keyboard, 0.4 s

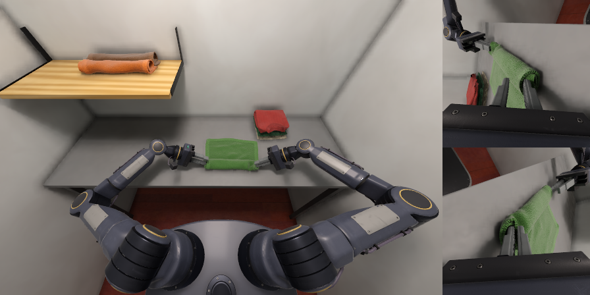R 181 631 387, -83 56 0, -51 -77 38, 5. L -82 619 399, 88 47 0, -46 87 -17, 24. Base. Head 0 52. Camera 1469, 0 79 61, 100 0 0

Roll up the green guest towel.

R> x5 L> d15 f3 k2 q1 x4
